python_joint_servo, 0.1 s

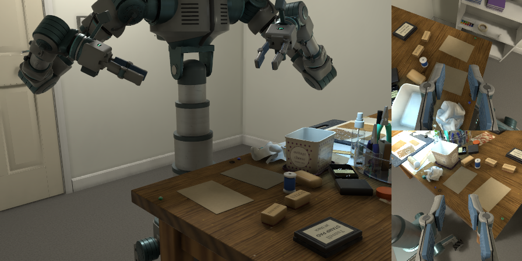R joints -35 42 49 133 111 -74 138, 299 -327 258, 47 75 -46, 80 -58 -13, 34. L joints 36 30 -38 137 -126 74 12, 395 -10 277, 36 -75 -55, -88 -47 7, 34. Torso joints 376. Camera 1152 -687 358, -83 50 -25, 52 85 -2
right.servo_j([-0.607, 0.737, 0.855, 2.330, 1.936, -1.290, 2.409])
right.gripper.move(0.034)
left.servo_j([0.631, 0.532, -0.667, 2.384, -2.193, 1.289, 0.215])
left.gripper.move(0.034)
torso.move(0.376)

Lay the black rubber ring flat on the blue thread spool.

right.servo_j([-0.573, 0.805, 0.658, 2.380, 1.804, -1.219, 2.397])
left.servo_j([0.631, 0.532, -0.667, 2.384, -2.192, 1.289, 0.214])
